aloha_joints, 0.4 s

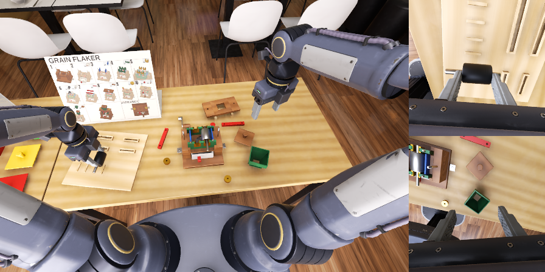R joints 8 11 15 103 -24 72 -4, 406 -243 271, -1 0 -100, 33 -94 0, 70. L joints 31 23 12 112 -34 44 -96, 391 350 108, 0 -1 -100, 98 -19 0, 49. Torso joints 494. Base. Camera 41 -7 734, 53 -6 -84, -11 -99 0
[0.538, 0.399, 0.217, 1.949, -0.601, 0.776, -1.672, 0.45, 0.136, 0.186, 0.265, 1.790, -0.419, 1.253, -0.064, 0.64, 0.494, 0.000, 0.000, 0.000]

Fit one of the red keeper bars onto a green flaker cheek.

[0.283, 0.392, 0.260, 1.984, -0.604, 0.860, -1.332, 0.36, 0.161, 0.361, 0.279, 1.759, -0.493, 1.127, -0.309, 0.29, 0.494, 0.000, 0.000, 0.000]
